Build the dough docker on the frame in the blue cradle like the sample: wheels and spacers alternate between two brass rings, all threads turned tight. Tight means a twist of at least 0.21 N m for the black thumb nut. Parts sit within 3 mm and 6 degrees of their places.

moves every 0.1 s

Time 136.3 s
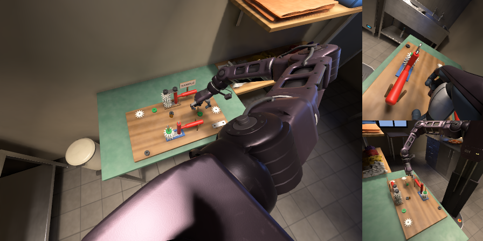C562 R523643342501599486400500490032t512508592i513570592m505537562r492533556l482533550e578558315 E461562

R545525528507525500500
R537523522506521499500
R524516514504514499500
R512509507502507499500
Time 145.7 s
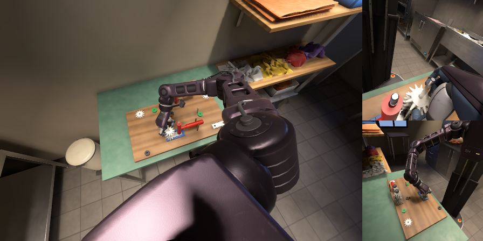C562 R481654316526595481441500419032t513508592i513570592m505536562r491533555l482534549e539587327 E461562

R494489509501513501500e509489504
R489491518503525503500
R485495526504536504500
R483498531506542504500
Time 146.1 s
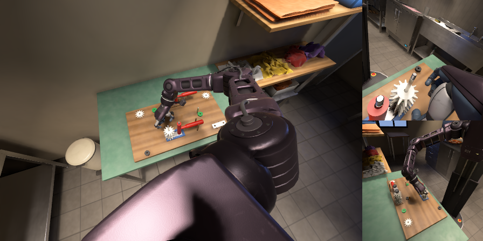C562 R476651324515596477416500446032t513508592i512570592m505536562r491533555l482534549e543583328 E461562

R482501533507545504500
R480503533508546503500
R480506533508546501500
R480508532508546500500
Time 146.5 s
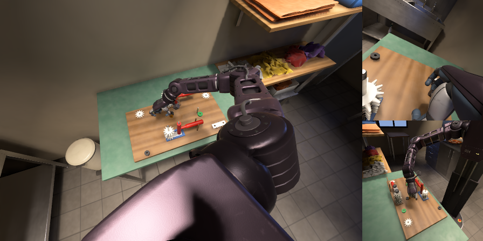C562 R468652337501598483400502504032t513508592i512570592m505536562r491533555l482534549e548582327 E461562

R480508530508544500500e496515494
R479510529508543499500e490528488
R479513530508544498500
R479517531508545497500
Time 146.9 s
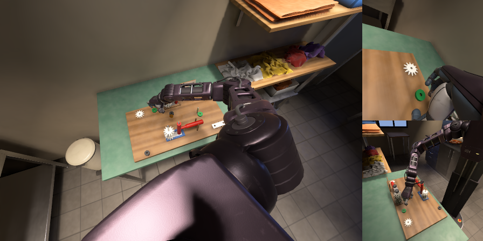C562 R460657349496600493419501559032t513508592i513570592m505536562r491533555l482534549e544591323 E461562

R480523531507543496500
R483527526505536495500
R488528517504525496500
R494523508503514498500
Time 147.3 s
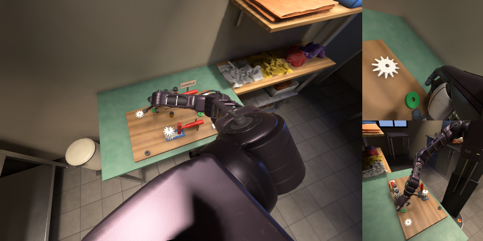C562 R455667359499600499450501587032t513508592i512570592m505536562r491533555l482534549e530603317 E461562

R498513502
hold
hold
R500506499t500503499i501495499l501499501
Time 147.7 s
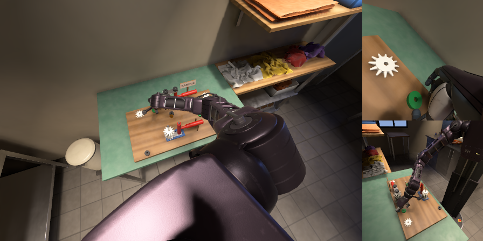C562 R455669359500600500453500588032t513508592i513570592m505536562r491533555l482534549e527605316 E461562

R500512498500500499500t501505499
R500514498t500502500i500501500
R499511499t500504499i500497499m500500499r500500499
R500508499t500502500i500498500m500501500r500501500
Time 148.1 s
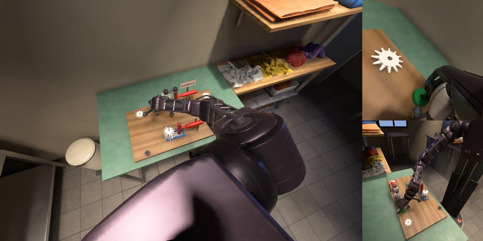C562 R455674359500600500453500588025t513513591i513566591m505537562r491533555l482533550e525606315 E461562

R500505499t500503499i500496499m500500499
R500502499t501506499i501494499m500500498r500500498l500500498
Rt501499500i500500501m500500501r500499500l500500501
Rt500498500m500500501r500500501l500500501
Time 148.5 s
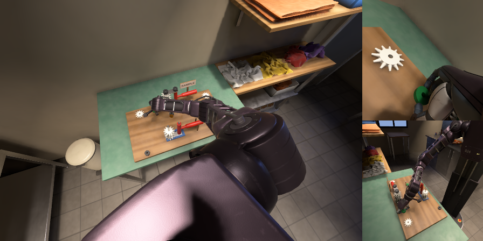C562 R455675359500600500453500588021t514516590i514562590m505537562r492533555l482533550e524606314 E461562

Rt500496501i499504502r500500501l500500501
Ri499504501
Rt501510500i501491501
Rt501511500i501490501
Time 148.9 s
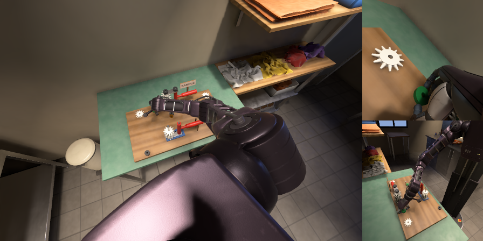C562 R455675360500600500453500588018t514518591i514560592m505537562r492533556l482533550e524606314 E461562

Rt501510500i501492501
Rt499500500i500499499
Rt500499498i501497498m500500499r500501498l500500499
Rt500500498i501495498m500500497r500500497l501500498
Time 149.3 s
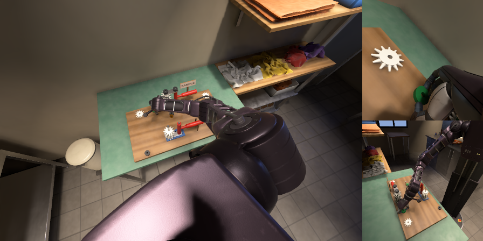C562 R455675359500600500453500588017t514518590i514559591m505537562r492534554l482533550e524606314 E461562

Rt500502498i501493498
R500500498t500504499i500495499m500500497r500500498l501500498
R501496496500498500500m500500497r500500498l500500498
R503489493500493500500i501495499r500500498
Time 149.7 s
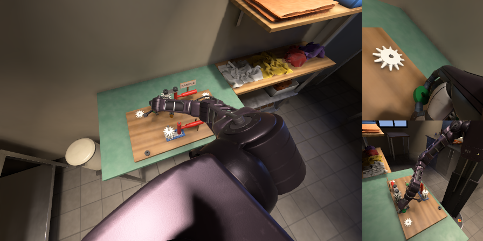C562 R455674359500600500451500587015t514519590i514558591m505537557r492534552l482533547e525606314 E461562

R506481488500485500500m500500497r500500498l500500498e524487512
R510474481500476500500r500500498
R514470475500468500500
R516468472500463500500t501503499m500501498r500501498l500501498
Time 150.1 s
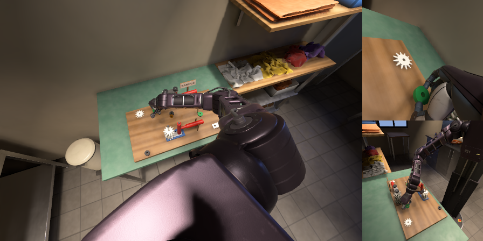C562 R459664351500600501425500566015t514519591i514558591m505537555r492533550l482533545e536600319 E461562

R517468470499461500500
R517469470499461500500
R517470470499460500500
R517471469499459500500
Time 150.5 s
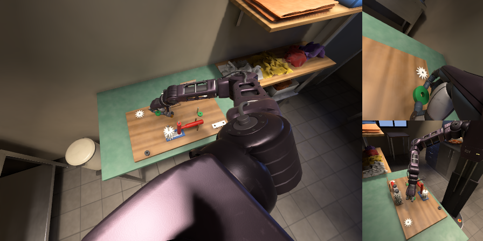C562 R465654341500600501403500526016t515519591i515558591m505538554r492534548l482534544e548586325 E461562

R517472469499460500500r500501499l500501499
R517472469499459500500
R517474468499459500500
R516476468499458500500
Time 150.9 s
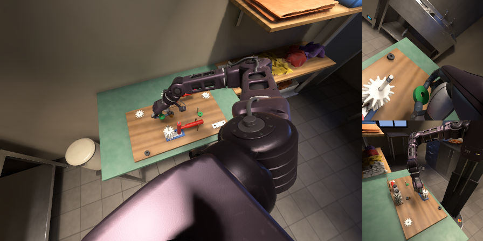C562 R473643328500600501406501466016t515519591i515558591m505538554r492535547l482535543e554575328 E461562

R516479468499458500500
R516483470499460500500
R514491473499465500500
R510502480499475499500e494499503
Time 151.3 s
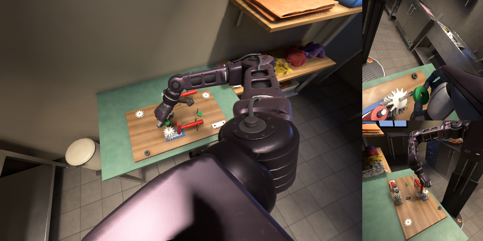C562 R479638317499600501434500425016t515519591i515558591m505538554r492535547l482535543e554573328 E461562

R505507489499485499500e494502502
R502505495e497501501
hold
hold
hold
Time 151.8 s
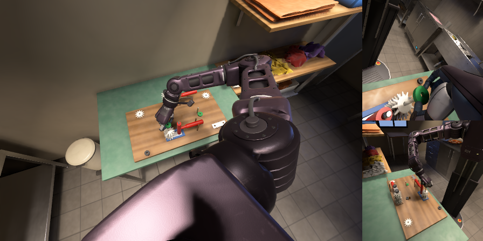C562 R480639315500600500441500420016t515519591i515558591m505538554r492535547l482535543e553573329 E461562

R499501500
R499502500
R499503500
R500504500
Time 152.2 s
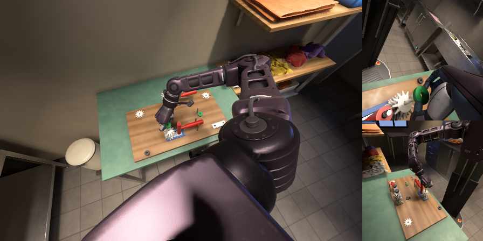C562 R480640316500600500441500419016t515519591i515558591m505538554r492535547l482535543e552574329 E461562

R500505499
R500506499
R500505499
hold
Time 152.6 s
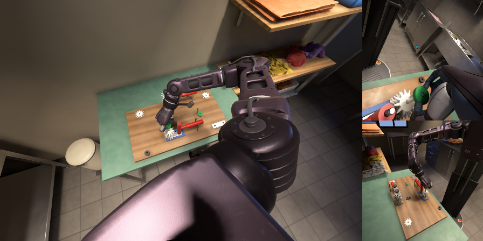C562 R480642316500600500441500419016t515519591i515558591m505538554r492535547l482535543e552575328 E461562

hold
R499500499
hold
R499501499500500499500
R499505499496500494500i500495499
R499510500492500489500i500496499l500500501
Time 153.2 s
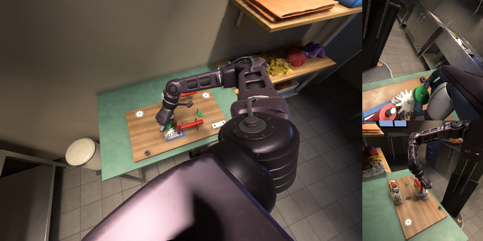C562 R480643316503600498441500420016t515519591i514558591m505538554r492535547l482535543e550575329 E461562

R498517500489500485500t500502498m500499501r500500501
R498522500489500485500t500502499
R498523499491500487500
R499520499494500491500
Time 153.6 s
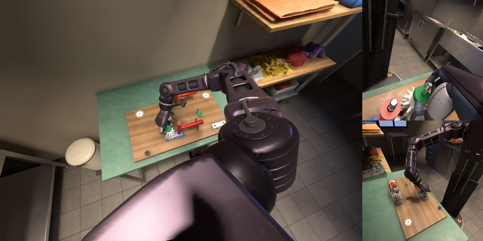C562 R480651315522596484441500420015t515519591i514558592m505537554r492535548l481535544e540581330 E461562

R499512499497500495500m500500501
hold
R500501499
hold
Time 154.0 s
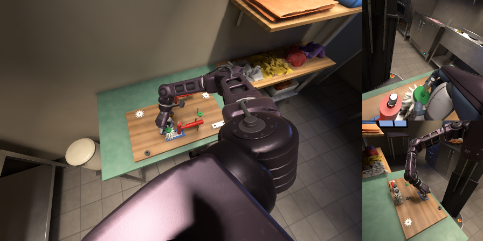C562 R480654315526595481441500420015t515519591i514558592m505537555r492535548l481535544e537584329 E461562

hold
Rt499501500i500498500
Rt501500500i500499500
Rt500498500i500502500
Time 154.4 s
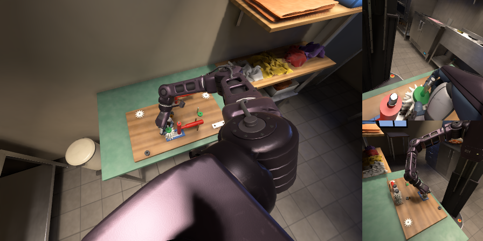C562 R480654315526595481441500420016t515519591i514559592m505537555r492535548l481535544e537584329 E461562

Rt500495500i500504500
Rt499490500i499511499m500500502r500500502l500500501
Rt498491501i499510500m500500504r500499504l501498502
Rm500500505l500499502
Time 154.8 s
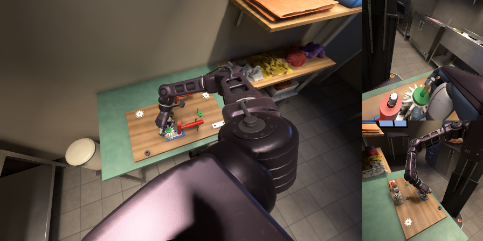C562 R480654315526595481441500420031t514509591i513569592m505537558r492534551l482534545e537584329 E461562

Rt499498500m500500504r500500503l501498503
Rm500500503r500500502
Rl501499502
R499499499r500500502
R499497499l500500501
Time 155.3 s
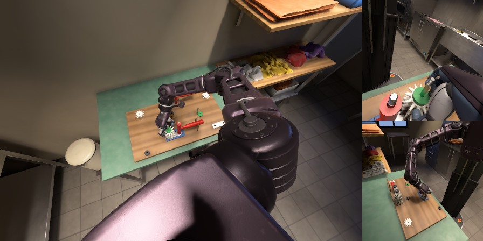C562 R480654315526595481441500420033t513508591i513570592m505537562r492534554l483532548e537584329 E461562

R499494499r500500501l500500501
R500491499
R497490502501503500500
R490491507501509501500l500501501
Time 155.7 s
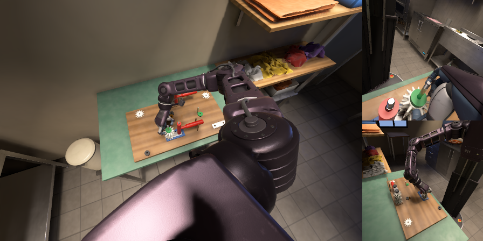C562 R479651316525595481438501421033t513508591i513570592m505537562r492534555l482532549e538582330 E461562

R481495514502518503500
R473501521504526504500e501499500
R467506525506531504500e499500500
R464508527507534504500e496502500
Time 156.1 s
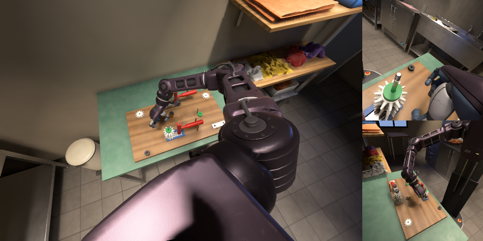C562 R468652325514597480415501447033t513508591i513570592m505537562r492534555l482533550e538582330 E461562

R463510527507534504500e494504499
R464511526507534503500
R464512526508535502500
R464513526508535501500
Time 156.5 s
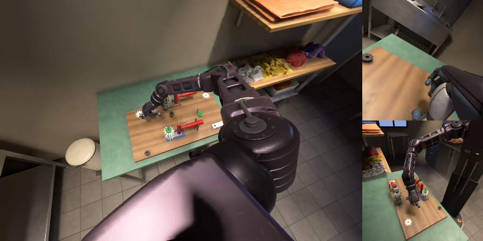C562 R454656336503599485400501491033t513508591i513570592m505537562r492534555l482533550e534583330 E461562

R464514526508534501500
R463515526509533500500
R463516525509532500500
R464517524508532499500
